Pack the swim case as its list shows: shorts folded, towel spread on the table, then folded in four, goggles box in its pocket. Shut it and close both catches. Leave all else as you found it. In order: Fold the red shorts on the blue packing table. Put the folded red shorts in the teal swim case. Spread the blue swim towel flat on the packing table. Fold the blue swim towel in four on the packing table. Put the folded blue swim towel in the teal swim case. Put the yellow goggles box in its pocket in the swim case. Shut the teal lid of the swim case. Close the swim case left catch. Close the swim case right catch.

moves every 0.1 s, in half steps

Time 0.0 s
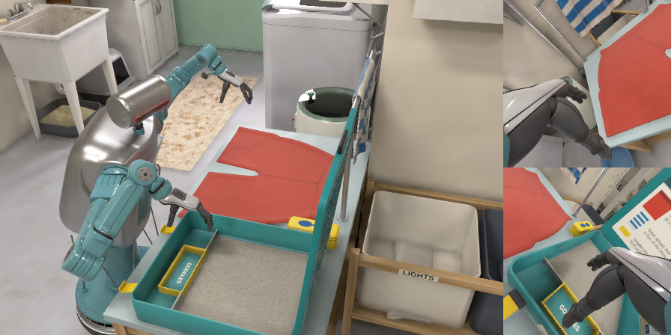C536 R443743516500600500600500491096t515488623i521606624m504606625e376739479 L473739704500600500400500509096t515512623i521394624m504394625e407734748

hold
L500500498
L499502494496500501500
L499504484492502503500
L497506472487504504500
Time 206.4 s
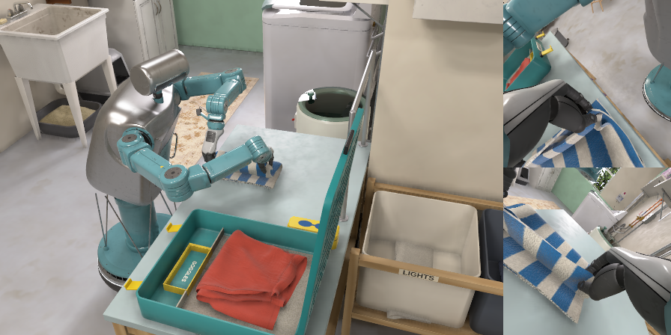C536 R501766613505599514532485593000t518543622i521560626m504555624e430734555 L451766632509596525531473591000t518458623i521443626m504446624e472720711

R493516483 L493516481502500500500e491490481
R496510490 L496510490
hold
R500500500
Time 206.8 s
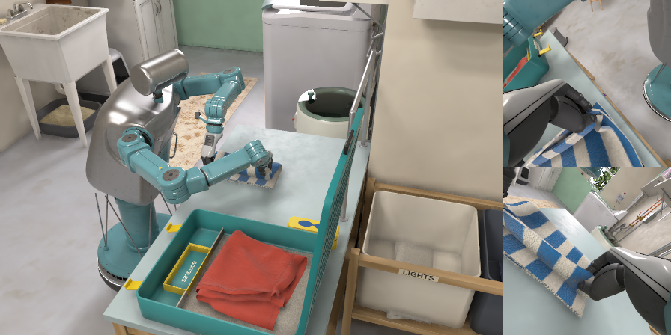C536 R500767611505599514532485593000t518543622i521560626m504555624e429735553 L451767630509596526531472591000t518458623i521443626m504446624e471719708

hold
hold
R503504504 L503502504
R505506507502500500500 L503506508
R505506507 L504506510
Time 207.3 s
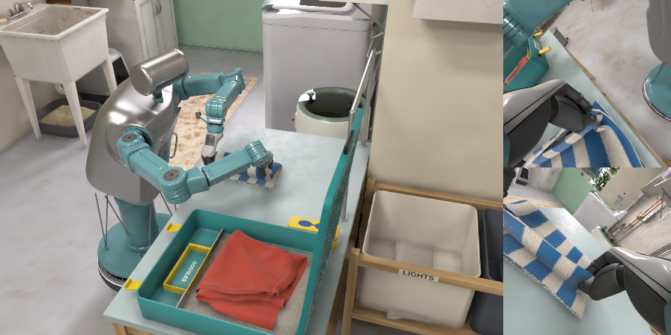C536 R501768612505599515532484593000t518543622i521560626m504555624e429735554 L451768631509596526531473591000t518458623i521443626m504446624e471719709

R503504506t502527485 L503504506t502470484i498524488
R500502502500498498500t500519491i499480492m500493497 Lt500478490i499518492m500506497
R500502498t498504499i500491497m500499500 L500502498t498494498i499507497m500500499
R499500494500500500500t497489502i500503499m500508501 L497502496t497510502i499495500m500491501
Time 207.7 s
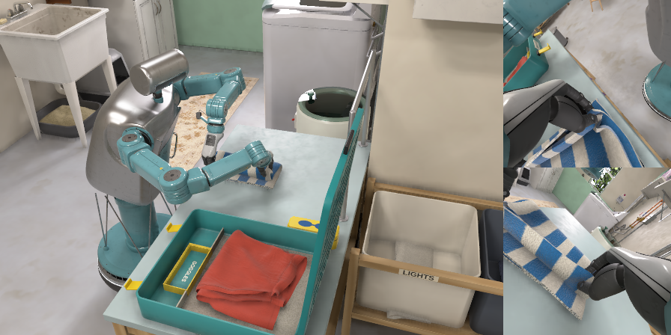C536 R501768612506599515531484594001t519542623i522560626m503556625e429735554 L451768631509596526531473591000t518459623i522443626m504445625e471720710

R499500492t496491502i499499499m501504501 L497500492t496507502i499499500m500496501
R496500490t496486501i499505499m501509500 L496500490500500498500t497513501i499493500m500491501
R496502490t497491501i500501500m500503500 L496500490t499506500i500498500m500498500
R496500490t498487500i500507500m500507500 L496500489t500508500i500493500m500494500
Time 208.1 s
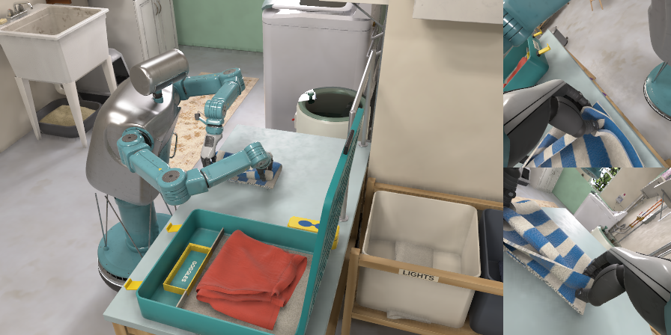C536 R500769610505599515532484593020t514528625i521563625m504564625e428736553 L450769629510596526531472591018t515470624i521438625m504437625e471719708

R496500489t500498500i500502500m500502500 L496498489t500501500i500499500m500499500
R496498487498500500500t501496500i500507500m500507500 L495498485t500505500i500494500m500494500
R495496485496500501500t501501500i500502500m500502500 L495496483t500501500i500498500m500498500
R495494483496500501500t501496500i500506500m500506500 L493494481t500507500i500493500m500493500
